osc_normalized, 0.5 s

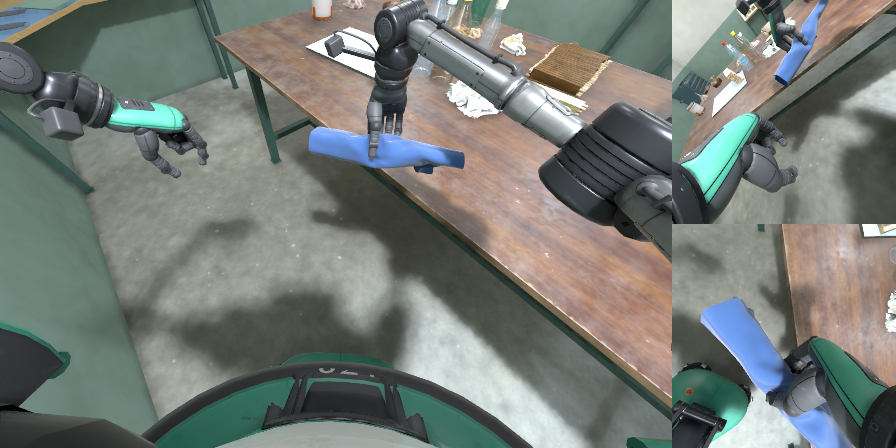R 551 -47 154, -57 1 -82, 82 -2 -57, 28, tips 20 18 125, 19 63 127, 4 58 127, -13 55 122, -28 52 109. L 443 304 194, -1 0 -100, -70 72 0, 20, tips 15 -22 124, 16 -72 125, 6 -43 74, -10 -41 66, -21 -39 60. Base. Head 4 52. Camera 109 5 526, 55 4 -83, 6 -100 0

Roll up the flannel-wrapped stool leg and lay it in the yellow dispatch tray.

[0.000, 0.000, 0.000, 0.000, 0.000, 0.000, 0.73, 0.000, 0.000, 0.000, 0.000, 0.000, 0.000, 0.000, 0.000, 0.000, 0.000, 0.000, 0.000, 0.000, 0.000, 0.000, 0.000, 0.000, 0.000, 0.000, 0.000, 0.000, 0.58, 0.000, 0.000, 0.000, 0.000, 0.000, 0.000, 0.000, 0.000, 0.000, 0.000, 0.000, 0.000, 0.000, 0.000, 0.000, 0.124, 0.035, 0.014, 0.000, 0.000]
